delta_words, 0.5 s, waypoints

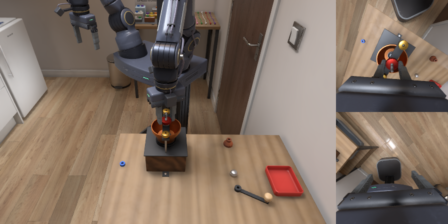R -341 372 971, 0 100 0, -79 0 61, 110. L -5 491 608, 0 100 0, 92 0 40, 35. Base. Camera 1500, 0 61 80, 100 0 0

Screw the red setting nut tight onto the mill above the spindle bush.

R right 0 L down 1 near 1 cw 67 close 8 B500500500
